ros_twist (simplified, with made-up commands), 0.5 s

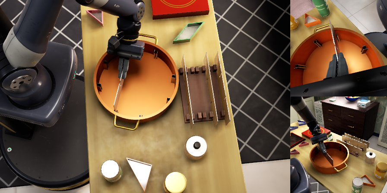R 342 115 883, 2 -69 -73, -100 -3 0, 1. Base. Camera 533 -312 2042, -8 30 -95, 97 24 0

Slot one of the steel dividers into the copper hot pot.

twist: {linear: {x: -0.002, y: 0.000, z: -0.093}, angular: {x: 0.00, y: 0.00, z: 0.00}}
gripper: {position: 0.000}
cmd_vel: {linear: {x: 0.000, y: 0.000}, angular: {z: 0.000}}
